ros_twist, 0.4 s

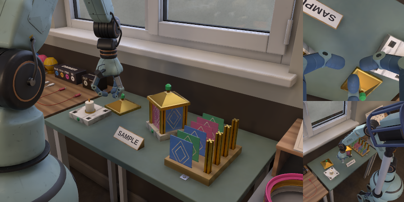R 399 175 134, -1 0 -100, 9 100 0, 24, tips 0 -22 131, 16 9 130, -17 9 130. Base. Camera -244 -575 547, 69 60 -41, 65 -76 -1

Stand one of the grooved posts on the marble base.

twist: {linear: {x: -0.014, y: -0.236, z: 0.028}, angular: {x: 0.01, y: -0.01, z: 0.06}}
gripper: {position: 0.029}
thumb: {thumb_x: 0.000, thumb_y: 0.003, thumb_z: 0.002}
index: {index_x: 0.006, index_y: 0.002, index_z: 0.004}
middle: {middle_x: -0.003, middle_y: 0.002, middle_z: 0.004}
cmd_vel: {linear: {x: 0.000, y: 0.000}, angular: {z: 0.000}}
